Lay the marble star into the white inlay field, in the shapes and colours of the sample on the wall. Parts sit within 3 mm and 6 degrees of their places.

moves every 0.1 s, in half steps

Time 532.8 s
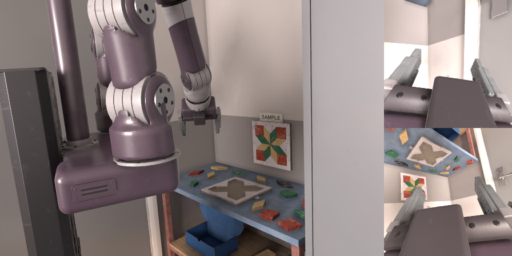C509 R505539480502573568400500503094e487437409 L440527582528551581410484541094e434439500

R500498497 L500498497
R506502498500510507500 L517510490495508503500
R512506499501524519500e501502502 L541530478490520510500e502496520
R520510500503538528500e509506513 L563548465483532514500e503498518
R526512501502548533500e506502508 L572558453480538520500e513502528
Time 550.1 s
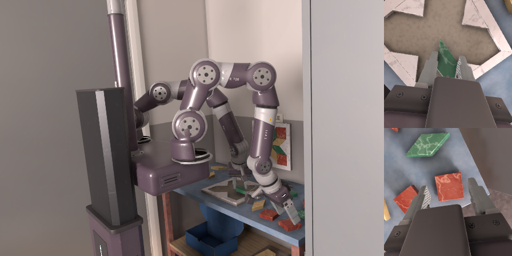C509 R575621487543589515533500405072e552500478 L547618563507589546599500487037e511506541

R507516502 L497510499
R508514504 L497510499
R505510502 L497510499
R503508501 L498508501
L498504501
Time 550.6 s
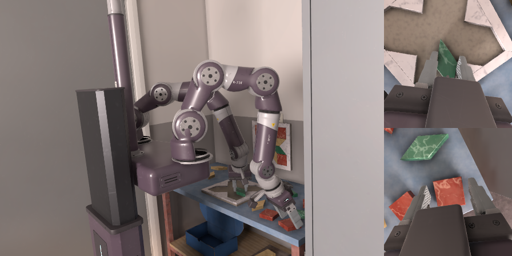C509 R577625487543589514532500405072e554503479 L547621563507589546599499487037e512509541

R498500501
hold
hold
R498498501500500500460 L496500501500500500510
R498498501500500500460 L496498501500500500508
R498498501499500498460 L498498501
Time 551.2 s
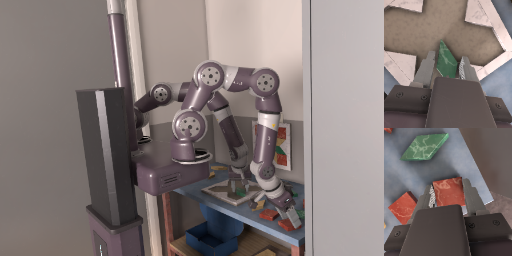C509 R577625487543589514532500405053e554504479 L547622563507589546599499487047e512509541

R498496501499500498490
R498484501500500500490 L497486499
R498464501500500500490 L497464499
R490450512500498500500 L499458513500496500511
R476450534500492500500 L501472538502490499500
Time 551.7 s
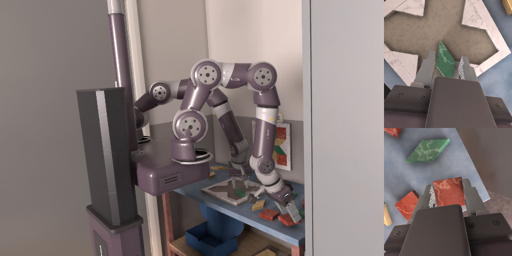C509 R577619488543589514532500405053e551498480 L547616564506589546599499488046e510505542

R464458558500490500500 L505486566504488499500
R456468578502488499500 L510492586504486499500
R450478589502488499500 L510492597503486501500
R446488590500488500500 L511492600503486501500
R444492591500486500500 L511492600504486499500
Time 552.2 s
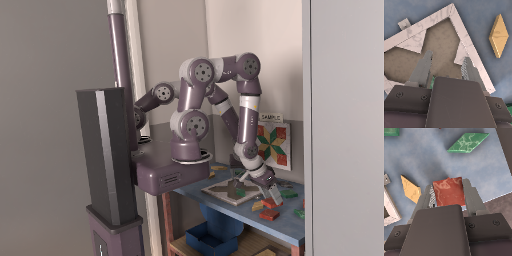C509 R566612507542589518541499409053e542491497 L550614586500588548600500500056e512505556

R444496591503486501500 L511496600506486498500
R444498591503488501500 L511498600506486498500
R444500591502488499500 L511498600504486499500
R444500591502486499500 L511498600504486500500
R444502591501486502500 L511500600504486500500
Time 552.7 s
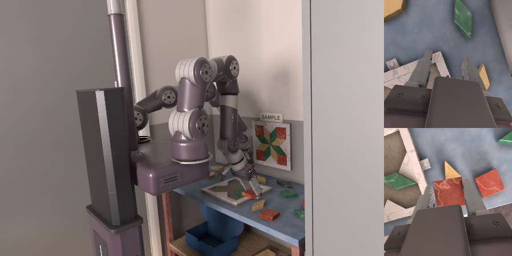C509 R553612528540589522549499413053e528491517 L553614610494586550599499512056e513512571

R447504588501488502500 L511504594504486499500
R451504580501488502500 L511506588504486499500
R460512566503488501500 L507512572504488500500
R472528545503490501500 L505522549504490500500
R484530525500492500500 L503522525504492499500
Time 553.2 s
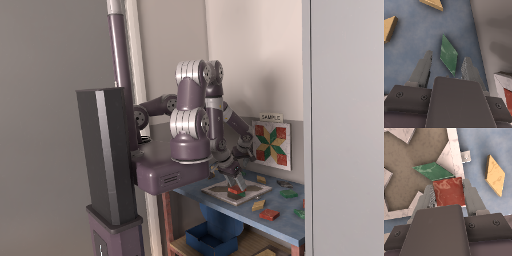C509 R541615549537589526559499419053e517494528 L555617633487585551597500525056e512526582

L501512508
hold
hold
hold
hold
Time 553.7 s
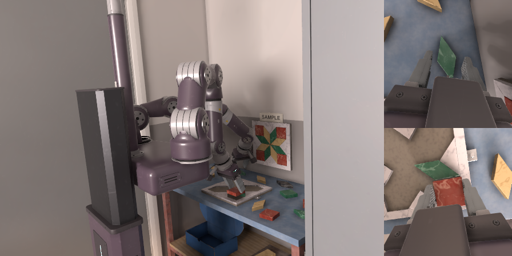C509 R541617550537589527560499420053e517496530 L555619634487584552596499527056e512528583

hold
L501498497
R499500498
hold
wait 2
R498502501 L497504503
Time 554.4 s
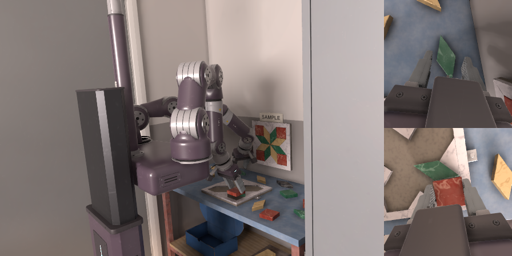C509 R541618550537589527560499420053e517497530 L556619634486584552596499527056e513528582

R499506503 L494510507500498500500
R498510501 L495512508
R499512498 L495510508
R499514498 L494508507
R499512498 L496506506
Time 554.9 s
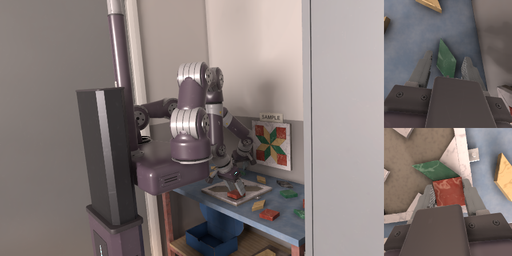C509 R541620550537589527560499420053e518500531 L555621636486584552596499528056e512532584

R497512497 L497506503
R497510497 L497506503
L498502501
R499500498
hold
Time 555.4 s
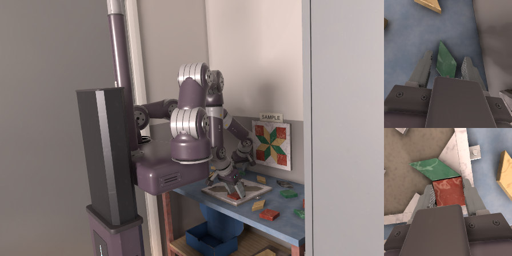C509 R541623550536589527560499420053e518502532 L555623637486584552596499528056e512534584

hold
R499500498500500500510 L499498498500500500460
R499500498500500500508 L499498498500500500460
L497498499502500499460
L497498499502500499490
